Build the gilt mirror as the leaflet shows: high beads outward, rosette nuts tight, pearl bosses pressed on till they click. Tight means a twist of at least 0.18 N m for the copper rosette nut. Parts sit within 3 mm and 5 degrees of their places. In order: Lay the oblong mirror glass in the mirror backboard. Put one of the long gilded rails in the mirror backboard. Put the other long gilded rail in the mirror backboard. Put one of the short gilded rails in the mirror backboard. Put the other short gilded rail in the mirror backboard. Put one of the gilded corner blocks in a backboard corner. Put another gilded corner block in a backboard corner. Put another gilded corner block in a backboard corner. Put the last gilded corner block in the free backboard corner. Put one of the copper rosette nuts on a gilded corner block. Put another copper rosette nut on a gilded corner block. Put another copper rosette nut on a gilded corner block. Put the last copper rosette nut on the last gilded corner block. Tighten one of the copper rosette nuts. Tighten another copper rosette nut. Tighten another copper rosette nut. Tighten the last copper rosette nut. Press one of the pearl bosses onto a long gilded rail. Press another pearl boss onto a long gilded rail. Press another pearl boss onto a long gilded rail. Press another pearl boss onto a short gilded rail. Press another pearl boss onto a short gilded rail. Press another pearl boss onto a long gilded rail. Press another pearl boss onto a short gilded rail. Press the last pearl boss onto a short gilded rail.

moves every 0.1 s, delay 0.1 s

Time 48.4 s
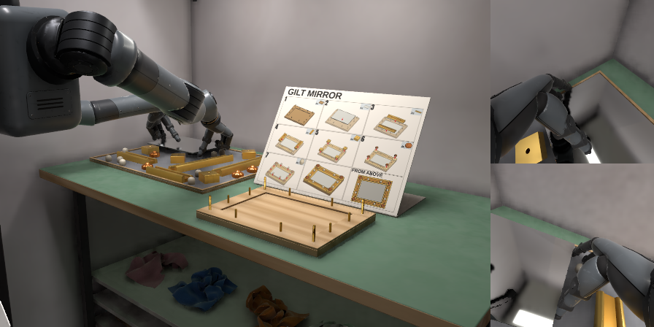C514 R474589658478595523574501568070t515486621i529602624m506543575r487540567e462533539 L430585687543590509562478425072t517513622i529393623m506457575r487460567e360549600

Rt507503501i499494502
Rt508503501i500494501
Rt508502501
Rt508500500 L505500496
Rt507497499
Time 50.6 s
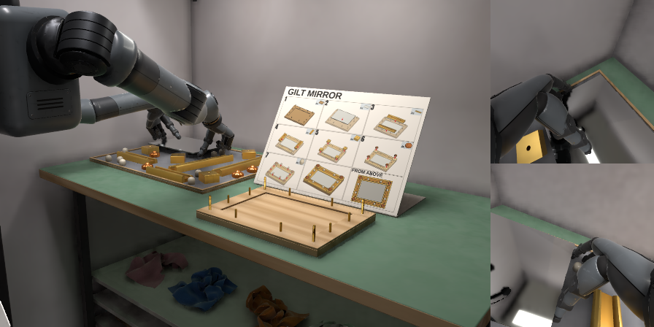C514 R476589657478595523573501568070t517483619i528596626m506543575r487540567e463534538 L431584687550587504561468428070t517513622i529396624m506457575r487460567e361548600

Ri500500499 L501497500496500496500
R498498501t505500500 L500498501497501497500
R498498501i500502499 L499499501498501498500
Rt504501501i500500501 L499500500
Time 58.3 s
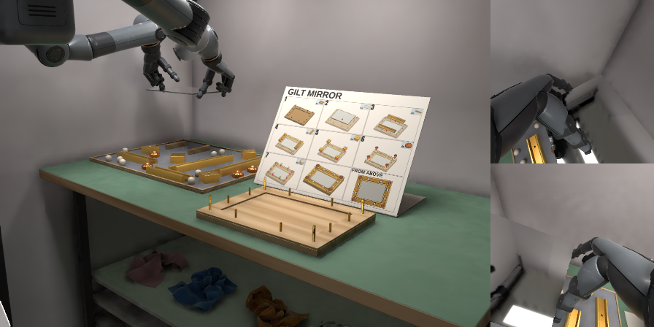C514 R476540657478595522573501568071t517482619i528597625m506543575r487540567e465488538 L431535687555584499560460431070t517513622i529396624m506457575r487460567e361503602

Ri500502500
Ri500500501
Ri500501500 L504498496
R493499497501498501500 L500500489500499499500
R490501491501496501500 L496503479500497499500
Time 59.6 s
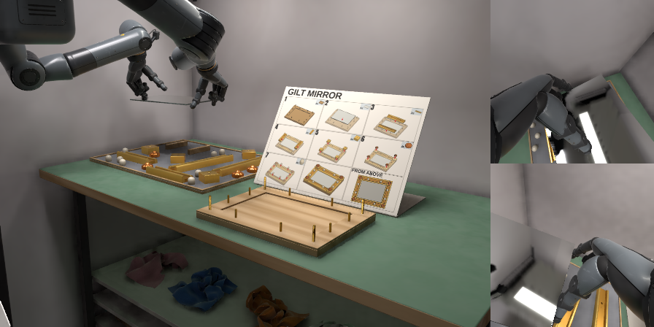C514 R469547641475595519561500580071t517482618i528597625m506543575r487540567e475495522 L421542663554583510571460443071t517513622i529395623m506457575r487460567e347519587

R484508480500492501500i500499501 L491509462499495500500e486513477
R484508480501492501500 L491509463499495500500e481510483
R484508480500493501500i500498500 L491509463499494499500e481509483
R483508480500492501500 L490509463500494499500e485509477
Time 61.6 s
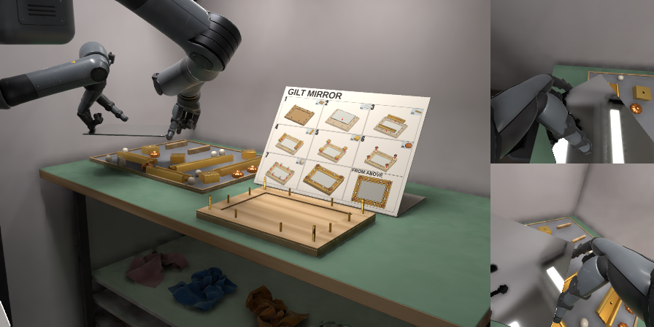C514 R450564606469595506522501598071t517482618i528597626m506543575r487540567e484499493 L398559605546583530588459477071t517513622i529394623m506457575r487460567e323530544

Ri500499500
B500500499
Ri500499501 B500500497
B500500494
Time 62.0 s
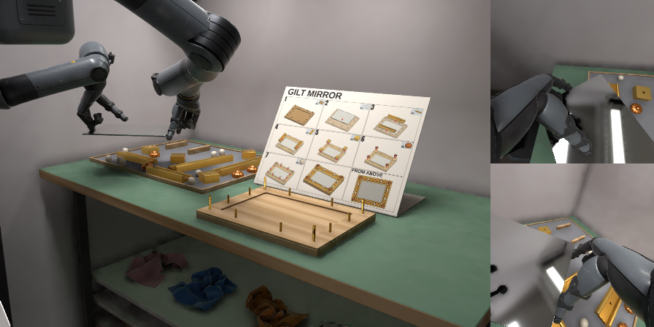C514 R450564606469595507522500598071t516482618i528596626m506543575r487540567e483499493 L398559605546583530588459477071t517513622i529394623m506457575r487460567e323530544

B500500490
Ri500499500 B500500488
B500500486
Ri500500499 B500500485
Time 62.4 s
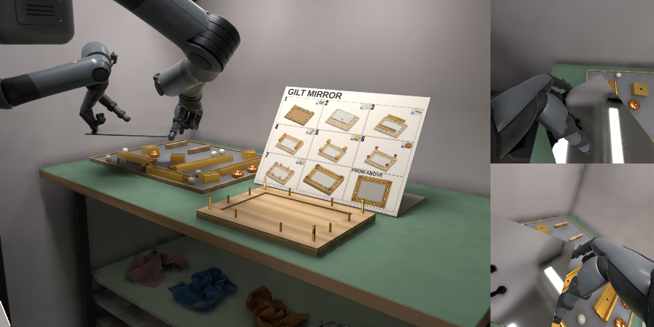C514 R453564604470595508525500597071t516482618i528596626m506543575r487540567e483499490 L401559605547583529588459475071t517513622i529394623m506457575r487460567e324530545

Ri500501500 B500500484
Ri500501500 B500500484
B500500484
B500500484
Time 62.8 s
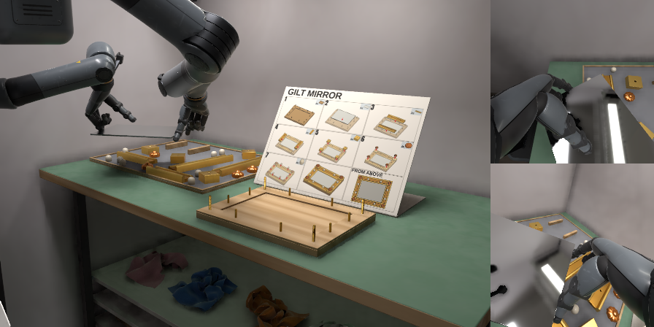C514 R458564600470595509529500596072t516482618i528597626m506543575r487540567e483499485 L406559603548583527587459471071t517513622i529394623m506457575r487460567e327530547

Ri500501500 B500500485
B500500485
B500500487
Ri500501499 B500500489
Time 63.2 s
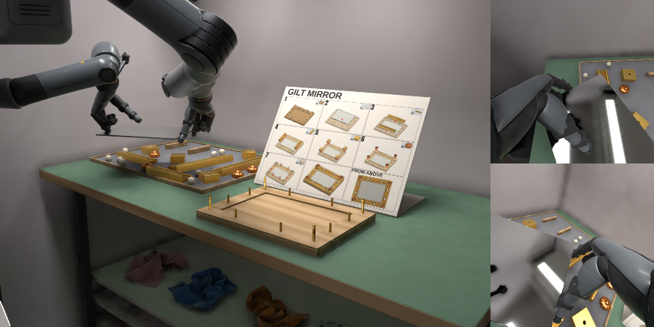C514 R462564595470595510534500594072t516482618i528598626m506543575r487540567e482499479 L411559601550583525585459467071t517513622i529394623m506457575r487460567e329530549

B500500491
R493498501i500502499 B500500493
B500500496
B500500498
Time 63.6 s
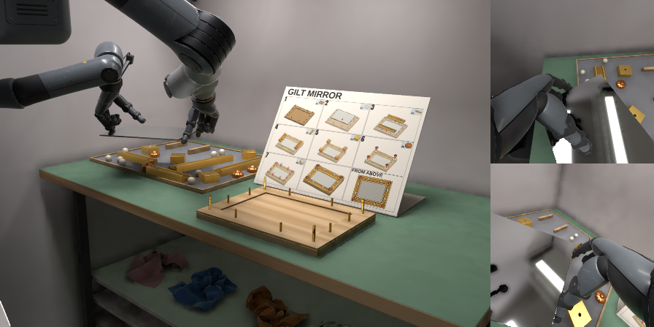C514 R465564592471595511536500593072t516483619i528598625m506543575r487540567e481499476 L414559600550583523584459464071t517513622i529394623m506457575r487460567e330530550

Ri500501500 B500500496
Ri500499500 B500500491
B500500484
Ri500499500 B500500476
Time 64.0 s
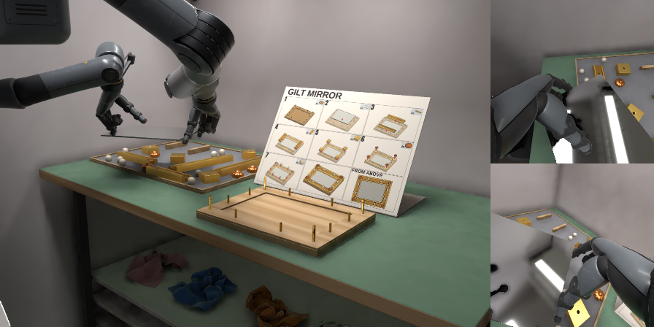C514 R466564591471595512538500593071t516483619i528598625m506543575r487540567e481499474 L415559599551583522583459463071t517513622i529394623m506457575r487460567e331530550

Ri500499500 B500500469
Ri500498501 B500500463
R494498501i500498501 B500500458
B500500452
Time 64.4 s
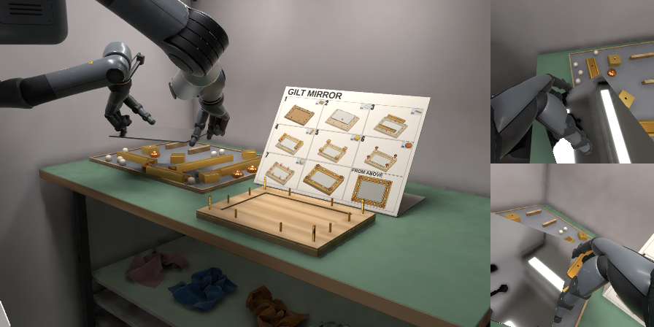C514 R474564582472595514546500589071t516483619i528597625m506543575r487540567e478499464 L423559594552583518580459455071t517513622i529394623m506457575r487460567e335530554

R494499501 B500500446
L505499497 B500500441
B500500437
R495498502 B500500433
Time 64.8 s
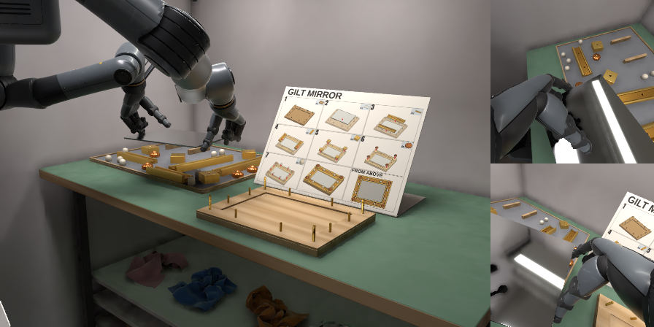C514 R486564563475595519560500580071t516482618i528597626m506543575r487540567e470499447 L438559584555583509571459443071t517513622i529394623m506457575r487460567e345530558

Ri500499500 B500500428
B500500425
L503499496 B500500422
B500500420
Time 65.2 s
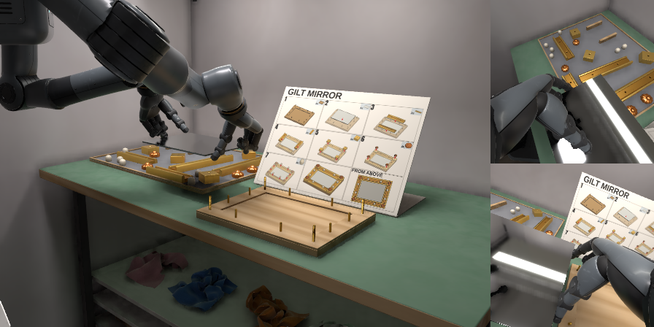C514 R496564536479595524576500565071t516482618i528596626m506543575r487540567e456499426 L454559567555583497557459429071t517513622i529394623m506457575r487460567e357530562

B500500418
B500500417
L502499496499502499500 B500500416
B500500416
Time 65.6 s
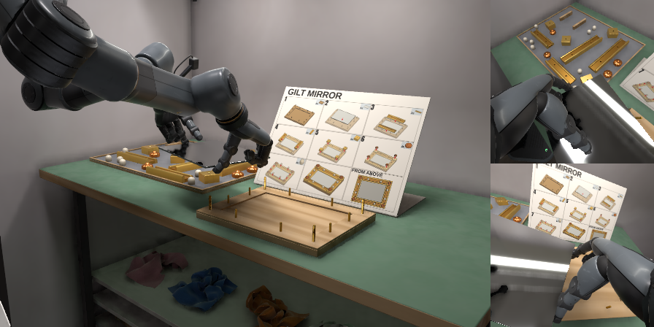C514 R501564503486595528590500544071t516482618i528596626m506543575r487540567e435499406 L468559543553583483538459417071t517513622i529394623m506457575r487460567e373530562

B500500417
B500500418
B500500420
B500500422
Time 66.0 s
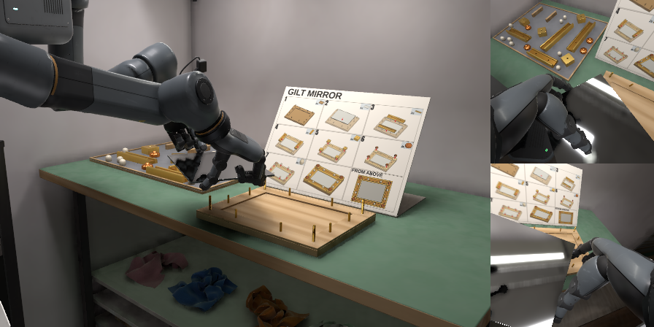C514 R497564469493595531598500520071t516482618i528596626m506543575r487540567e408499392 L475559517547583470516459410071t517513622i529394623m506457575r487460567e388530559

B500500425
B500500428
B500500432
B500500437
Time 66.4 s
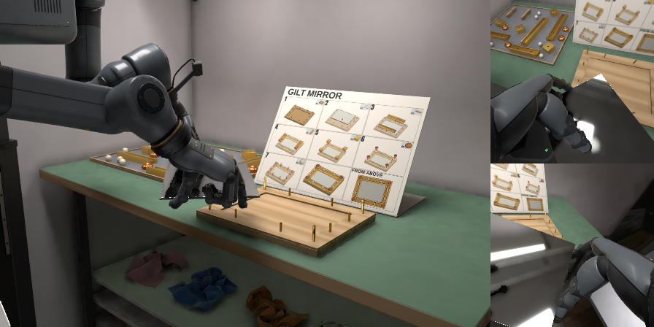C514 R486564440501595531600500497071t516482618i528596626m506543575r487540567e382499386 L476559491538583460494459409071t517513622i529394623m506457575r487460567e401530553

Ri500499500 B500500442
B500500447
B500500452
B500500458
